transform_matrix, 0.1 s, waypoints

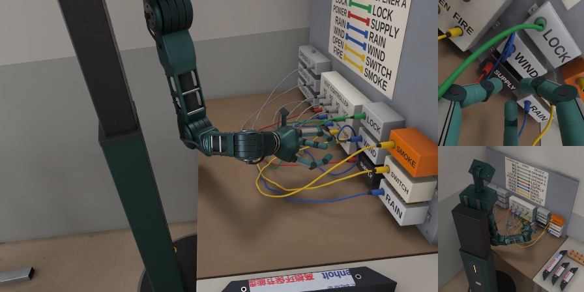R 393 -272 131, 93 -23 -28, -15 -94 29, 27, tips 0 -22 152, 18 11 152, -19 11 152. Base. Camera -55 -872 605, 21 83 -52, 94 -31 -11
matrix: 0.328 -0.146 0.933 0.393 0.235 -0.944 -0.230 -0.272 0.915 0.294 -0.276 0.131; gripper: 0.027; thumb: 0.000 -0.022 0.152; index: 0.018 0.011 0.152; middle: -0.019 0.011 0.152
base: 0.000 0.000 0.000

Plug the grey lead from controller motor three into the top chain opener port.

matrix: 0.330 -0.147 0.932 0.382 0.234 -0.944 -0.232 -0.281 0.914 0.295 -0.277 0.136; gripper: 0.028; middle: -0.020 0.012 0.152
